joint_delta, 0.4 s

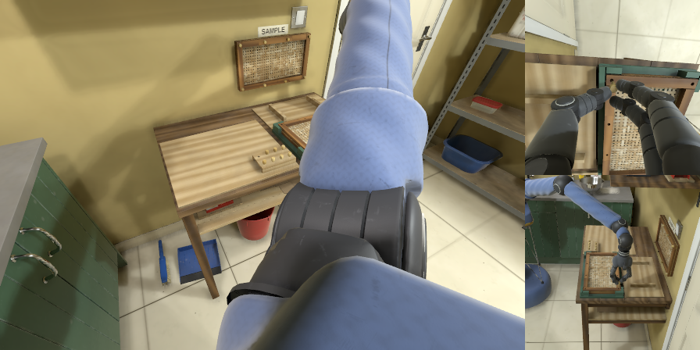R joints -20 115 -59 46 -31 65 -69, 219 -1238 112, -7 1 -100, -80 59 7, 1, tips 0 -13 176, 15 15 179, -15 6 176. Torso joints 560. Base. Head -63 42. Camera 90 -86 583, 34 -66 -67, -89 -45 0

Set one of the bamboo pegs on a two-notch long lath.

R526492495504502490499499t500505498i500489496m500500500 B500500500
